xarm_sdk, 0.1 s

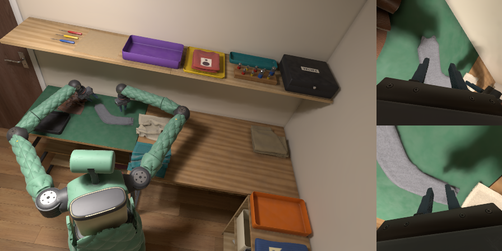R 783 -302 92, 0 0 -100, 30 -95 0, 28. L 928 -99 124, 13 -55 -83, -10 -83 54, 46. Base. Camera -683 -39 1547, 58 -36 -73, -38 -91 15
right.set_servo_cartesian([783.3, -301.7, 92.3, -179.8, -0.1, 17.5])
right.set_gripper_position(216)
left.set_servo_cartesian([927.6, -99.4, 123.7, 146.8, -9.2, -0.9])
left.set_gripper_position(353)
base.move(0.0, 0.0, 0.0)

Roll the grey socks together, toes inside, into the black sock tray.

right.set_servo_cartesian([794.0, -294.9, 93.9, -179.8, -0.1, 21.3])
right.set_gripper_position(263)
left.set_servo_cartesian([921.7, -98.7, 125.9, 143.7, -6.7, 3.1])
left.set_gripper_position(411)
base.move(0.0, -0.1, 0.0)
